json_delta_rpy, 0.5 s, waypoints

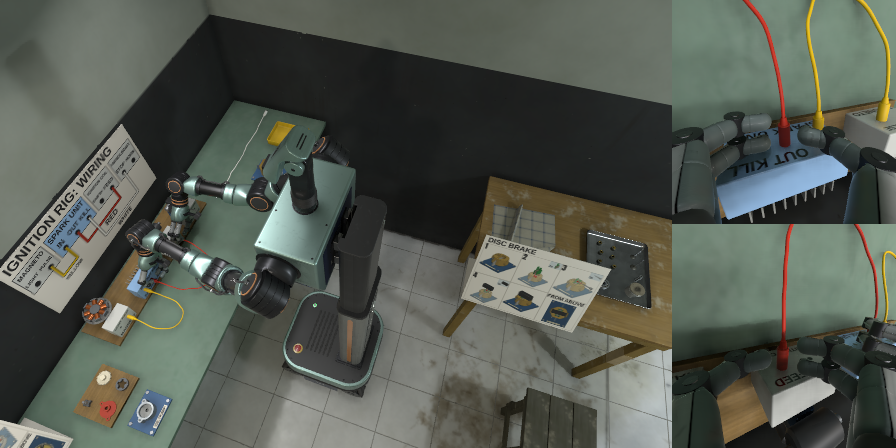R 616 5 64, -1 50 -87, -12 86 50, 23, tips 0 -20 130, 12 20 131, -12 20 130. L 614 193 63, -1 31 -95, 9 95 31, 24, tips 0 21 129, 12 -19 131, -12 -20 130. Base. Camera -229 529 1433, 18 -49 -85, -94 -33 -1

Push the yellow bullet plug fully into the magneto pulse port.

{"right": {"position": {"x": -15.0, "y": -36.8, "z": 43.7}, "rotation": {"roll": 1.2, "pitch": 0.5, "yaw": -11.2}, "thumb": {"thumb_x": 0.0, "thumb_y": -0.5, "thumb_z": -0.4}, "index": {"index_x": 0.0, "index_y": -0.4, "index_z": 0.1}, "middle": {"middle_x": 0.0, "middle_y": 0.7, "middle_z": 0.2}}, "left": {"position": {"x": -5.7, "y": 62.7, "z": 25.5}, "rotation": {"roll": -7.8, "pitch": -0.1, "yaw": -0.1}, "thumb": {"thumb_x": 0.0, "thumb_y": 0.7, "thumb_z": 0.5}, "index": {"index_x": 0.0, "index_y": -0.1, "index_z": 0.2}, "middle": {"middle_x": 0.0, "middle_y": 0.3, "middle_z": 0.4}}}
